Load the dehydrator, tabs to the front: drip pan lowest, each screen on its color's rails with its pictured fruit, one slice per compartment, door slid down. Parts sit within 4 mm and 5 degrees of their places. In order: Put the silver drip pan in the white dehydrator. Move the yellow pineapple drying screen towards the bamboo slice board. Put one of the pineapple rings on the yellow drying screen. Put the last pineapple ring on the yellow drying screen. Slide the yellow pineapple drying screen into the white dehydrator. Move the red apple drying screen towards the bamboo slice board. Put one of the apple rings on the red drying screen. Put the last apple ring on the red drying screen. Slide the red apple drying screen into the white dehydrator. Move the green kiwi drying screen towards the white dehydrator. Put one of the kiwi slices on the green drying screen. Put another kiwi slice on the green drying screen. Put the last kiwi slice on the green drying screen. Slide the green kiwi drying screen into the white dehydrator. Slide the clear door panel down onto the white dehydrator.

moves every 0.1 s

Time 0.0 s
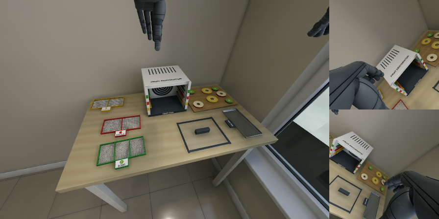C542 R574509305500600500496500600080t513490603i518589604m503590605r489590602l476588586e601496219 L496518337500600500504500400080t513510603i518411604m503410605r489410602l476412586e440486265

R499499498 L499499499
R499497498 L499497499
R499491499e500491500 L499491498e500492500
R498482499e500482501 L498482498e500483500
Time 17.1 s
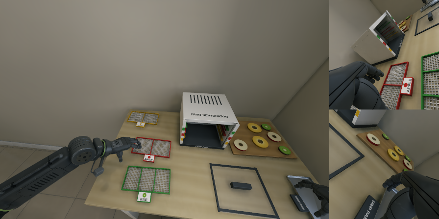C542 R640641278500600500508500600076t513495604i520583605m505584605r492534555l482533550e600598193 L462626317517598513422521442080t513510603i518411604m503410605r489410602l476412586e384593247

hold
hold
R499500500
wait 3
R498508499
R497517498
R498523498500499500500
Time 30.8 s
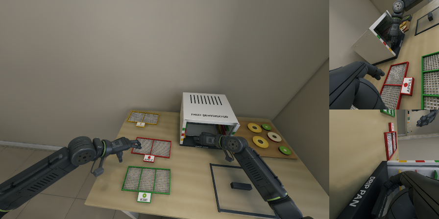C542 R555646348501575567400496506051t512506604i520570606m506570605r491536547l482535542e598617249 L462627316517598512422521442080t513511603i520411604m505410605r491467561l482469559e384593246

Lr500500493l500500485
Lr501500498l501500498
Rt501506500i500498500m500497500 Lt500495501i500505501m500505500r500500498l501499497
Rt500499500i500499500m500499500
Ri500501500m500501500 Lm500505500
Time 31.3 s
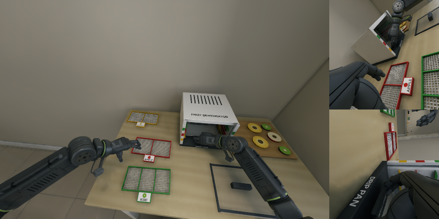C542 R555646348501575567400496506052t512506604i520570606m506571605r491536547l482535542e598617249 L462627316517598512422521442080t513508604i520414605m505413605r492466557l482467551e384593246

Rt500499500i500502500m500502500 Lt500494501i500503500m500501500r500500499l500500499
Rt500499500i500503500m500503500 Lt500499500i500501500m500501500
Rt500498500i500503500m500503500
Rt500492500i500508500m500508500r500498502l500499503 Li500499500
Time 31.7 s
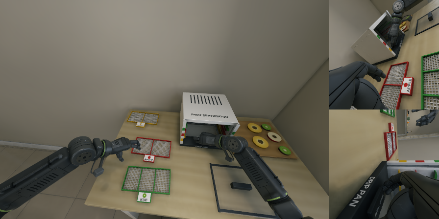C542 R555646348501575567400496506057t512503604i520573606m506574605r491536547l482535542e598617249 L462627316517598512422521442075t513504604i520417605m505416605r491466555l482467550e384593246

Rt500491500i500510500m500510500r500499503
Rm499508500r500498505l501498505
Rr500500504l500499502
Ri499501500r500500502l500500501
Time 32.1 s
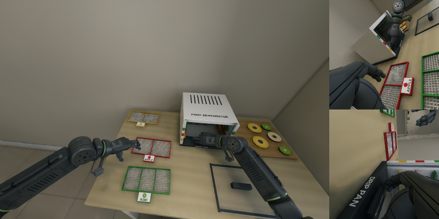C542 R555646348501575567400496506076t512495604i521583606m505583606r492534552l482533547e598617249 L462627316517598512422521442075t513505604i520417605m505416605r491466555l482467550e384593246

Rr500500502l500500501
hold
Rr500500502
R500499498l500500501
Rr500500501l500500501
R500499493l500500501
